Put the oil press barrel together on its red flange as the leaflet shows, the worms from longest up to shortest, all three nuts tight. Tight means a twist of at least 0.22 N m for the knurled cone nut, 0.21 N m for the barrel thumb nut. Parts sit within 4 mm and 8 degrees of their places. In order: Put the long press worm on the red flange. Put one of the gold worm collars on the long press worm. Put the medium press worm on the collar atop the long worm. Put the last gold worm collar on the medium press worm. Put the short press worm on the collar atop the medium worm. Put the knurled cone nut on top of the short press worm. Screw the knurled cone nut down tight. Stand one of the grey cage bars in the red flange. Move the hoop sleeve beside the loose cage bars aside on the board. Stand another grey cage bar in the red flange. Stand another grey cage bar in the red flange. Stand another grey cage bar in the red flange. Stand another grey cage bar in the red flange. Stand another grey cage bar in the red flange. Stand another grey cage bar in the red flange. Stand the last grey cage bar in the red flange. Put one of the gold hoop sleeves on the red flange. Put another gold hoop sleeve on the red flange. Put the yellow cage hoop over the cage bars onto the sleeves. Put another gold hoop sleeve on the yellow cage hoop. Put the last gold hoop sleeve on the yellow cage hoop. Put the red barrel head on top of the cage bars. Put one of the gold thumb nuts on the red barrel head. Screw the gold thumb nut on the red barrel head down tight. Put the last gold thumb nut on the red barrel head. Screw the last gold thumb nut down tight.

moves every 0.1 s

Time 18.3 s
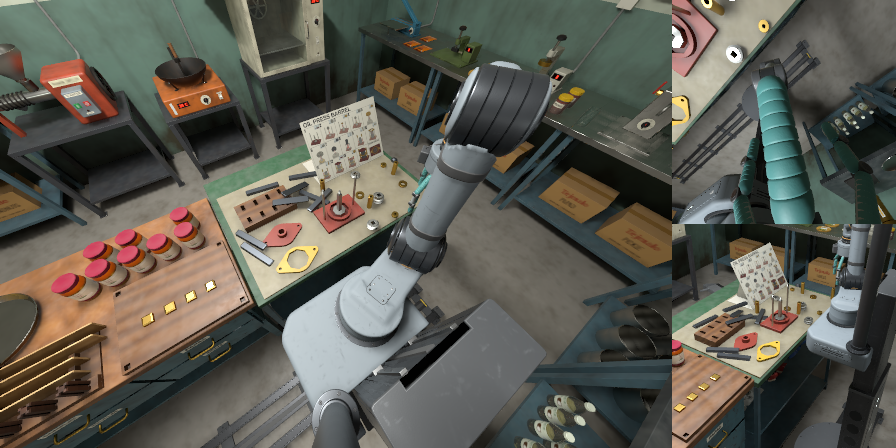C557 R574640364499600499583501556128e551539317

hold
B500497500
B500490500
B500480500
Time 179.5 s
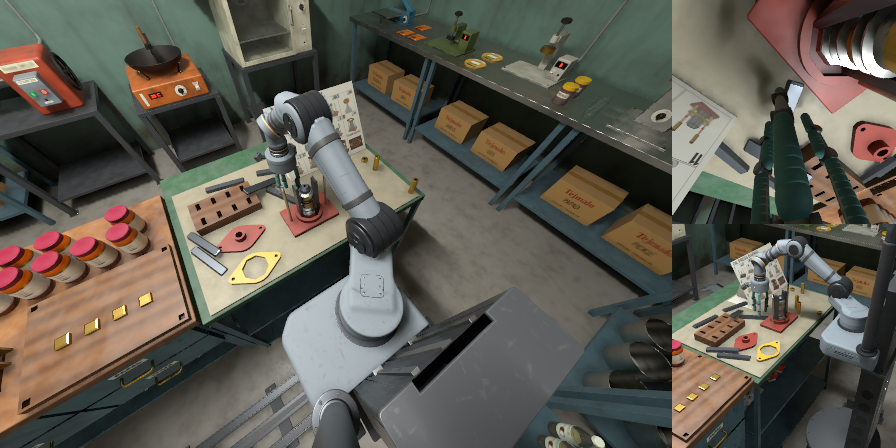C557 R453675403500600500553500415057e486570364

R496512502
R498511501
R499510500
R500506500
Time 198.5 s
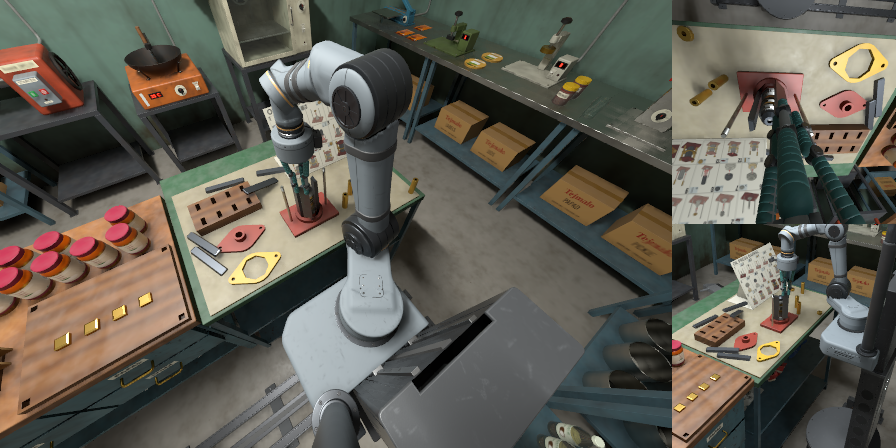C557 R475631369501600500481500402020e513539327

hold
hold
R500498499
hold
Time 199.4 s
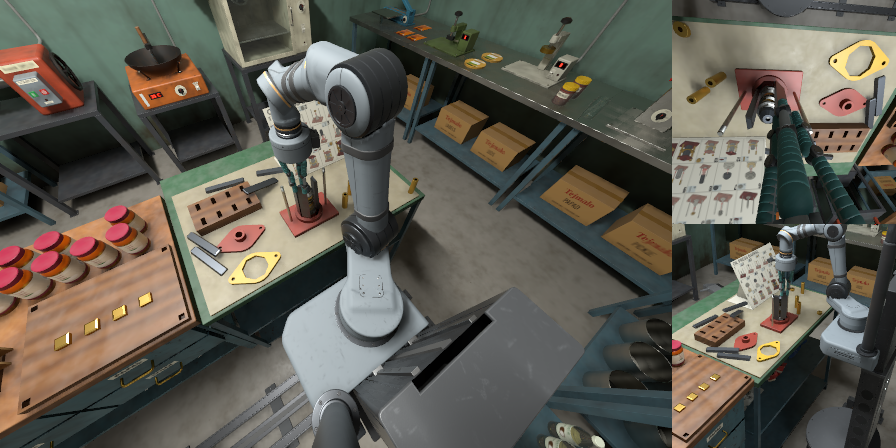C557 R474631370501600500481500402020e512540328

R497501504
R497501504500499500500
R498502503
R498502502
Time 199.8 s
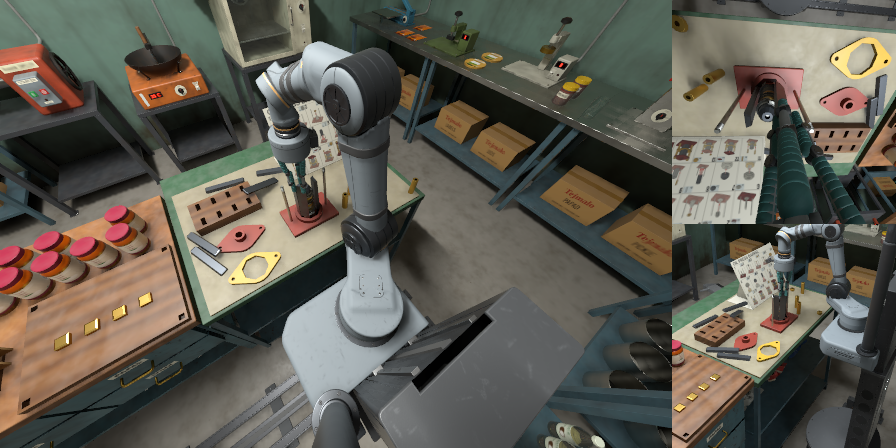C557 R473633371501600500482500402020e511540330

R499503502
R499503501
R499504500500500499500
R500504500
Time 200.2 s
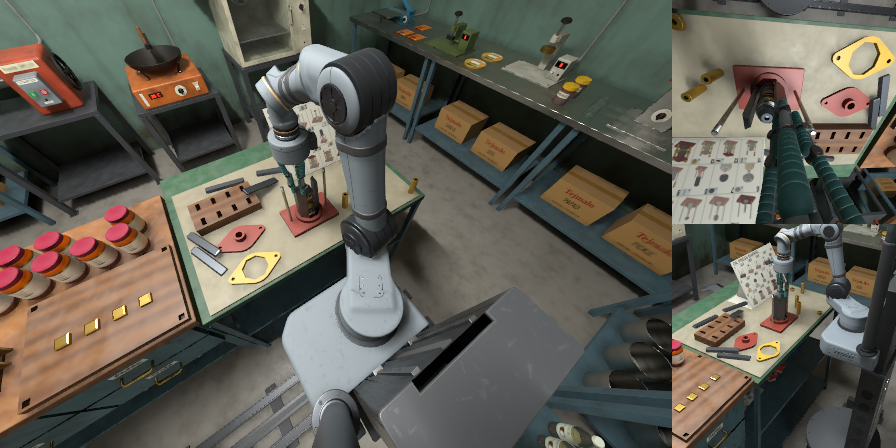C557 R472635371501600500482500402020e510540331

R500504500
R500504500
R500504500
R500504500
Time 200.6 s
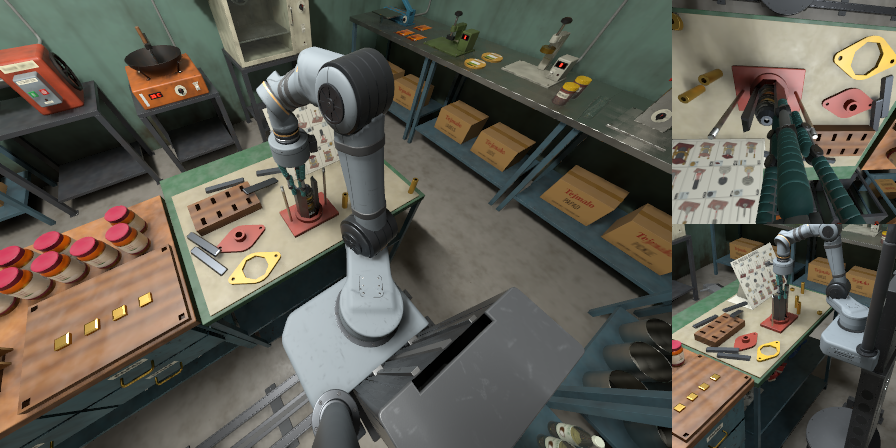C557 R472637372501600500482500402020e509541332

R500503500
R501503500
R501503500
R500503500
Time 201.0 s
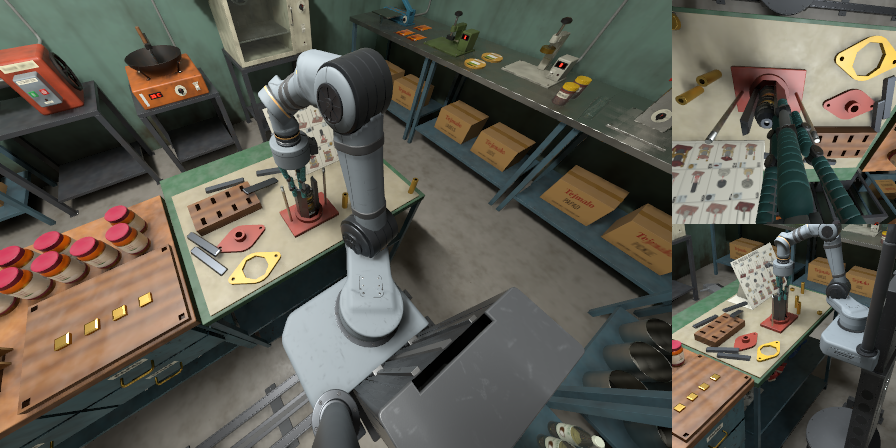C557 R472639372501600500482500402020e508541332

R500503500
R500499500
hold
hold
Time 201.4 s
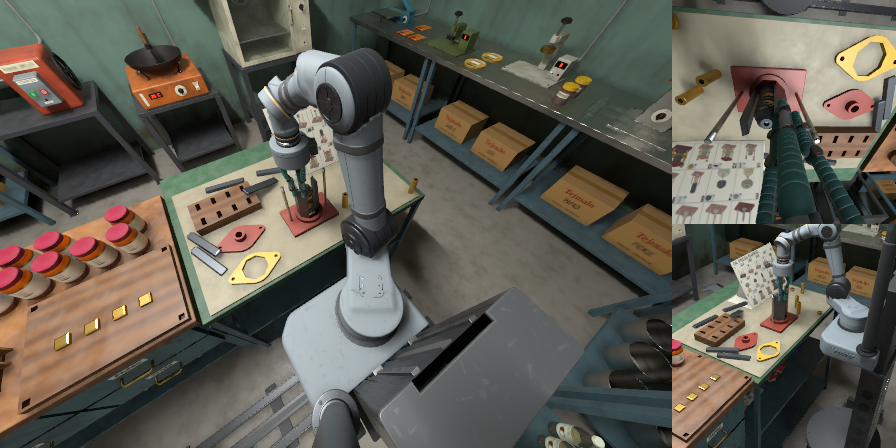C557 R472639372501600500482500402020e508541332

hold
hold
hold
R500499500500500500515
R500500499500500500507
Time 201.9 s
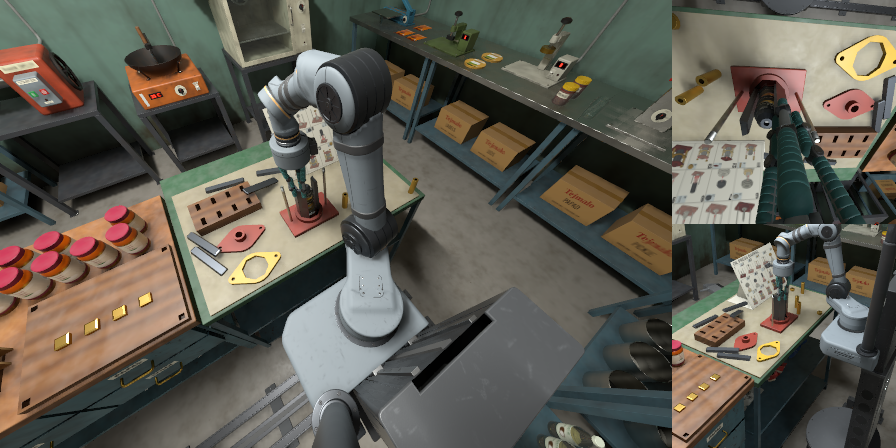C557 R472639372501600500482500402024e508541333

hold
hold
R500500500
hold
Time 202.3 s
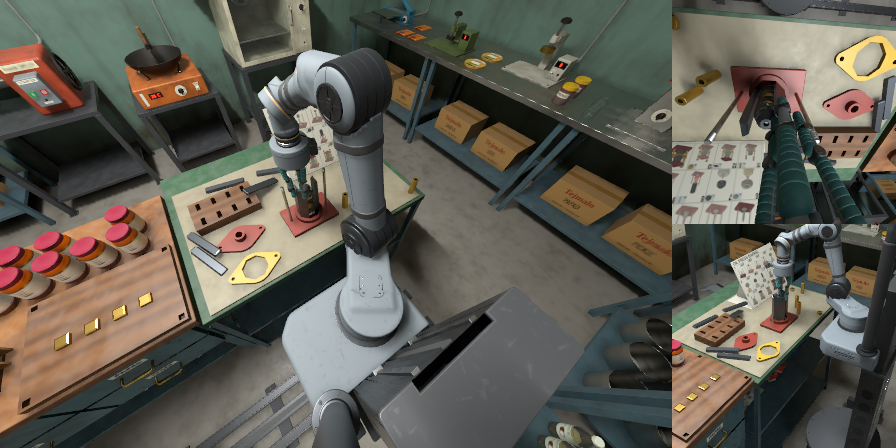C557 R472639371501600500482500402027e508541332

R500499500
R500494500
R500486500
R500476500500499500500
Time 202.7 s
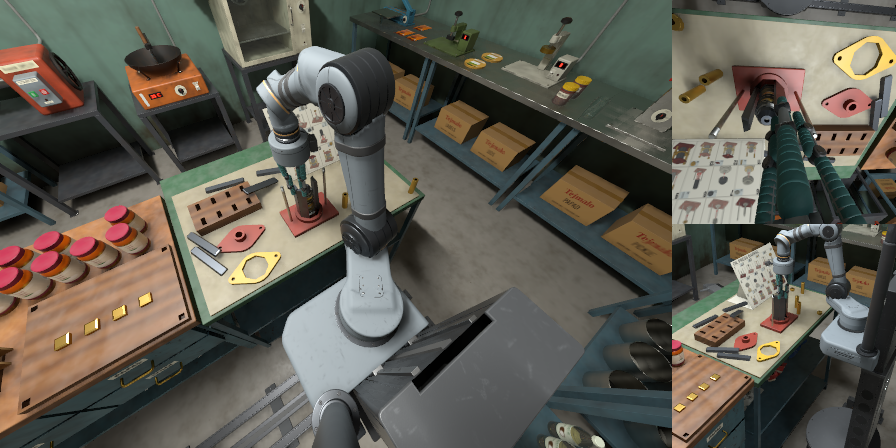C557 R472635371501600500482500402027e509540331

R500465501500497501506
R497472513499491503500
R492492532499483505510
R485514545498477507500
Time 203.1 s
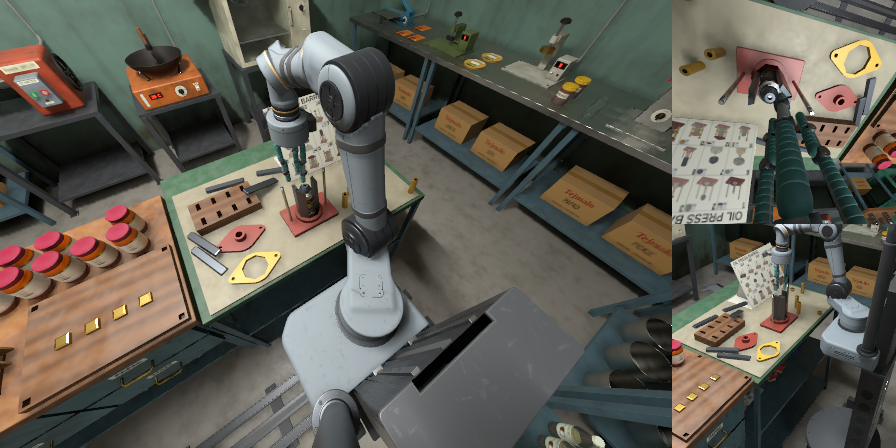C557 R469627380495600498500498400038e509541334

R481529548498476508505
R476534544500476508500
R469535538502476509507
R462535533503476510500
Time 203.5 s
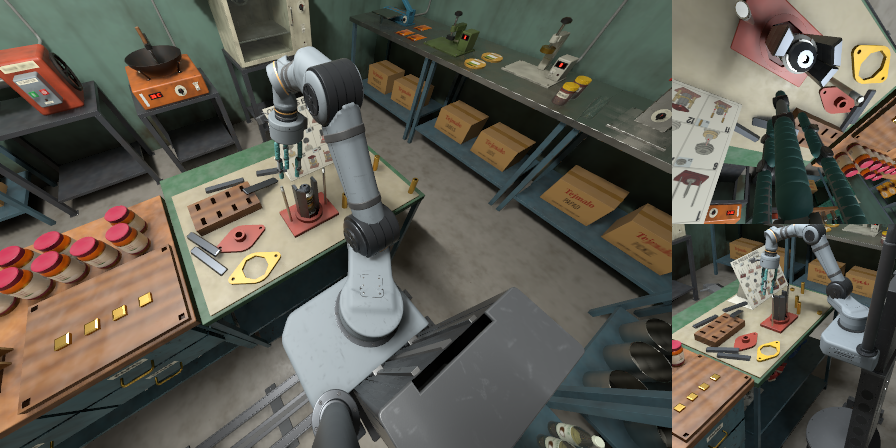C557 R457641397485599493536499407048e501551353

R457535529503477511507
R454534525503477511500
R454534524504477511506
R457532521504478510500
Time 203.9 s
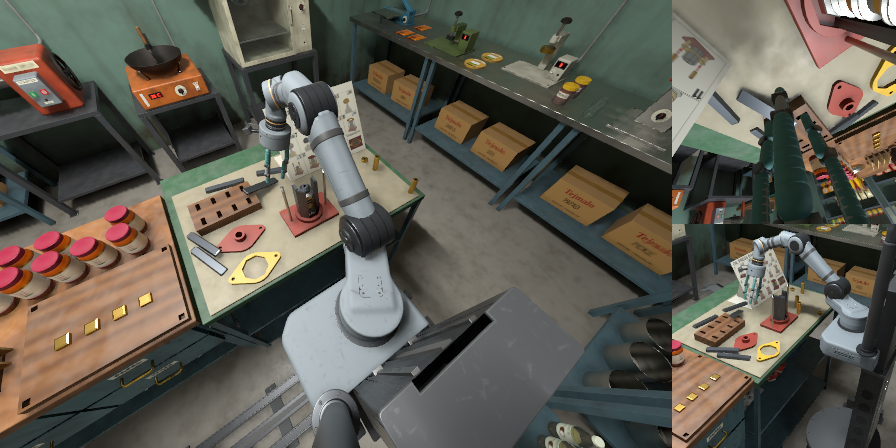C557 R438656408474596488565508424057e490566367

R463529519503480509500
R473524514503486507500
R484519509
R492511505
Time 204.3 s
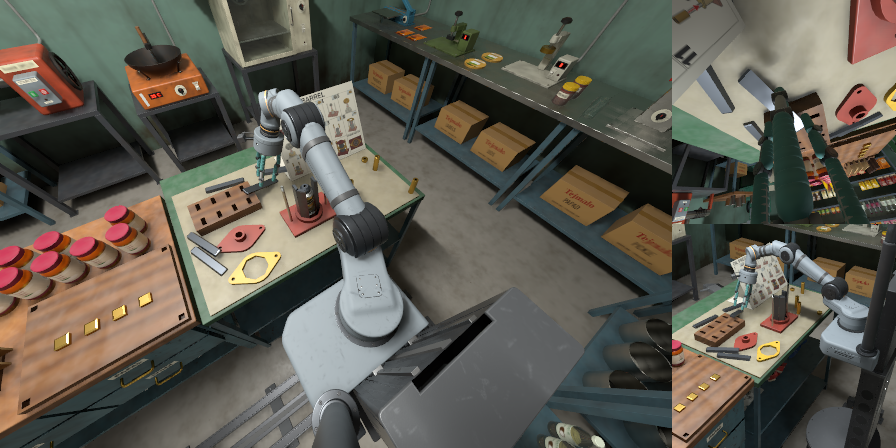C557 R428665412469594485576515436057e482580374

R497505503
hold
hold
hold
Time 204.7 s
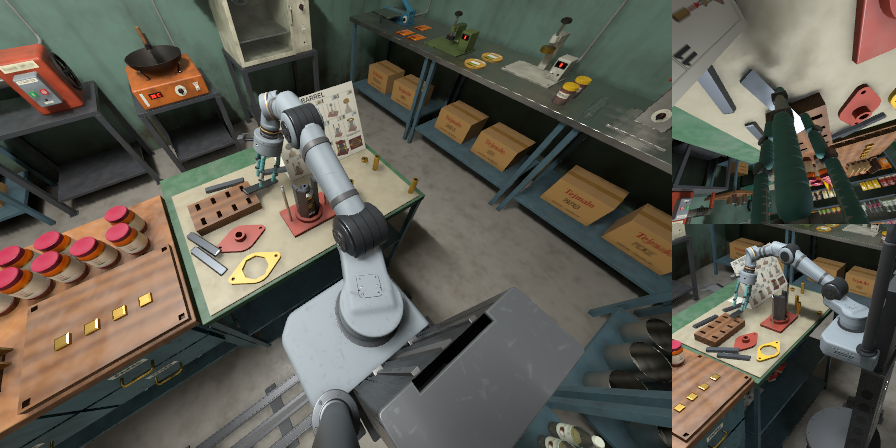C557 R428666413469594486575516436057e481581374

R497506500
R494512500
R493514499500500501500
R494514499
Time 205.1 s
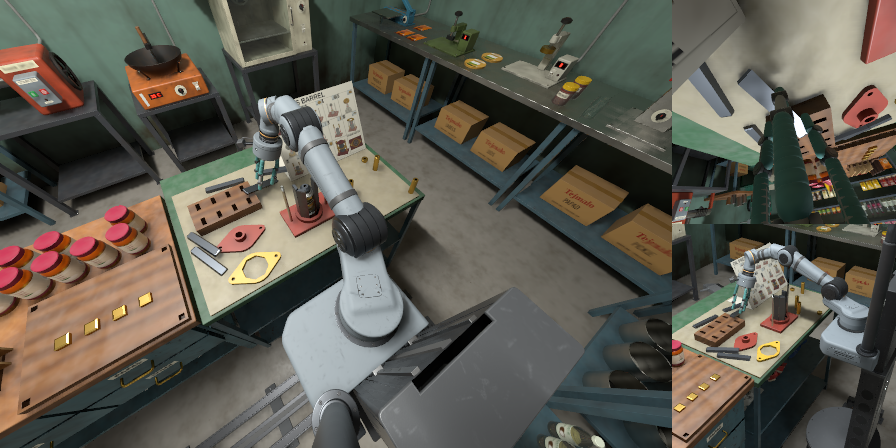C557 R426670412468594486575516436057e480584375

R496512500
R496510500
R497508499
R498507499
